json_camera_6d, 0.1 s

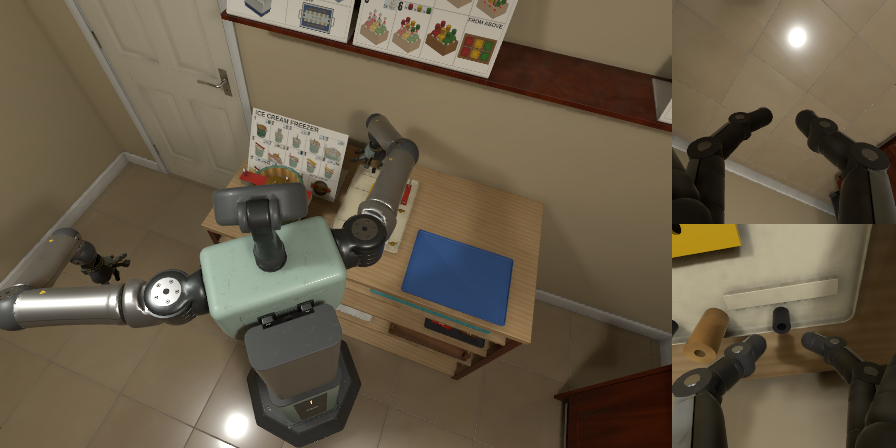R 172 -266 1669, 4 36 93, -91 -38 18, 29, tips 0 -24 145, 23 100 131, 0 22 146, -23 98 134. L -793 211 1344, -4 53 85, 19 84 -51, 19, tips 0 19 145, 23 -102 129, 0 -17 147, -23 -103 129. Base. Camera 1327, 3 -53 -85
{"right": {"position": [0.172, -0.266, 1.669], "rotation": [-0.415, 0.855, -0.312, -0.909, -0.375, 0.180], "gripper": 0.029, "thumb": [0.000, -0.024, 0.145], "index": [0.023, 0.100, 0.131], "middle": [0.000, 0.022, 0.146], "ring": [-0.023, 0.098, 0.134]}, "left": {"position": [-0.793, 0.211, 1.344], "rotation": [0.981, -0.140, 0.133, 0.189, 0.839, -0.510], "gripper": 0.019, "thumb": [0.000, 0.019, 0.145], "index": [0.023, -0.102, 0.129], "middle": [0.000, -0.017, 0.147], "ring": [-0.023, -0.103, 0.129]}, "base": [0.000, 0.000, 0.000]}

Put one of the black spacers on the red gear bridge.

{"right": {"position": [0.172, -0.265, 1.672], "rotation": [-0.414, 0.855, -0.313, -0.909, -0.375, 0.180], "gripper": 0.029, "thumb": [0.000, -0.024, 0.145], "index": [0.023, 0.103, 0.129], "middle": [0.000, 0.022, 0.146], "ring": [-0.023, 0.102, 0.129]}, "left": {"position": [-0.793, 0.211, 1.344], "rotation": [0.981, -0.140, 0.133, 0.189, 0.839, -0.510], "gripper": 0.019, "thumb": [0.000, 0.019, 0.145], "index": [0.023, -0.102, 0.130], "middle": [0.000, -0.018, 0.147], "ring": [-0.023, -0.103, 0.128]}, "base": [0.000, 0.000, 0.000]}
